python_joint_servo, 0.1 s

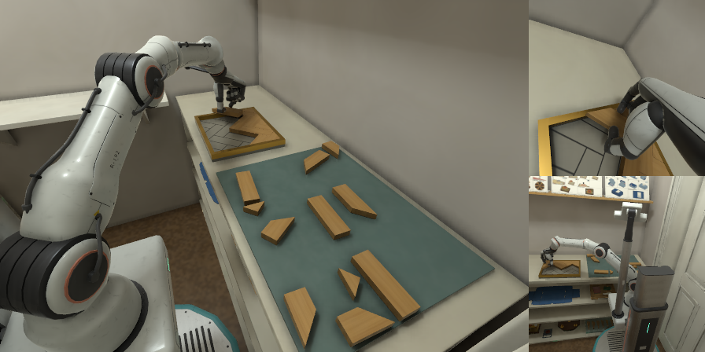R joints -57 51 47 -24 53 4, 533 707 896, -1 1 -100, 73 69 0, 22, tips 25 37 155, 24 95 157, 9 64 89, -14 61 79, -31 60 72. Torso joints 404. Base. Camera 272 -312 1326, 31 73 -61, 92 -39 0
arm.servo_j([-0.988, 0.898, 0.829, -0.423, 0.918, 0.077])
arm.gripper.move(0.022)
arm.move_thumb(0.025, 0.037, 0.155)
arm.move_index(0.024, 0.095, 0.157)
arm.move_middle(0.009, 0.064, 0.089)
arm.move_ring(-0.014, 0.061, 0.079)
arm.move_little(-0.031, 0.060, 0.072)
torso.move(0.404)
base.move(0.000, 0.000, 0.000)

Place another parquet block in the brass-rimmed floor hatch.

arm.servo_j([-0.986, 0.891, 0.850, -0.403, 0.893, 0.053])
arm.gripper.move(0.007)
arm.move_thumb(0.026, 0.051, 0.149)
arm.move_index(0.026, 0.081, 0.151)
arm.move_ring(-0.014, 0.062, 0.079)
